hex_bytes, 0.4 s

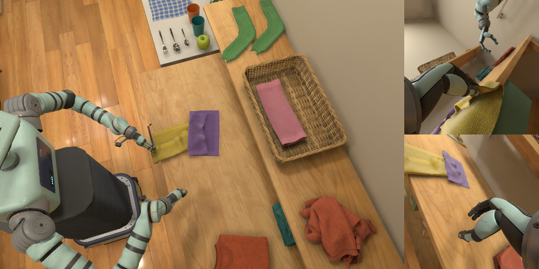R -150 1221 211, 2 100 3, 75 -3 66, 39, tips 13 13 105, 18 65 105, 3 65 105. L -284 1300 456, 66 64 -39, -55 77 33, 0, tips 12 -33 106, 18 -44 106, 2 -42 107. Base. Camera 2130, -3 93 38, 100 4 0

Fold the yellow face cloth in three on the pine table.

80080080080080080082B80080080080080080080080080084E6B17BC63589888AFFF800800800800800800800800800800800800
